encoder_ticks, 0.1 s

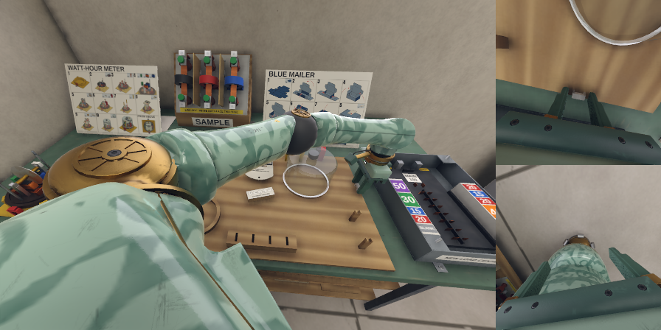R joints 28 23 -115 50 -161 26 -58, 167 -253 440, -1 0 -100, -63 -78 0, 110. L joints 86 16 -89 38 113 -96 -164, 642 217 886, 0 0 -100, 58 82 0, 37. Torso joints 329. Base. Head 58 44. Camera 113 70 1369, 38 61 -69, 85 -52 0
2363,2308,734,2612,221,2340,1387,110,3023,2227,1038,2478,3339,961,182,37,329,0,0,2048,2713,2548

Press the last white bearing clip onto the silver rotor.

2363,2308,734,2611,222,2340,1387,110,3020,2227,1039,2476,3336,966,180,37,329,0,0,2048,2713,2548
